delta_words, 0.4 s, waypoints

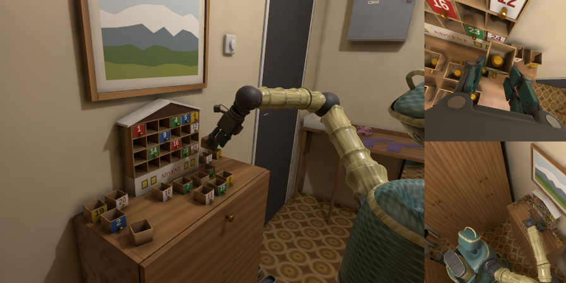R 27 326 969, -43 83 35, 61 -1 79, 49. Camera 468, 1 32 95, 100 -3 0

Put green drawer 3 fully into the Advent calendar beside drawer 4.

R left 81 up 67 near 105 tipaway 2 cw 4 tipleft 4 close 11
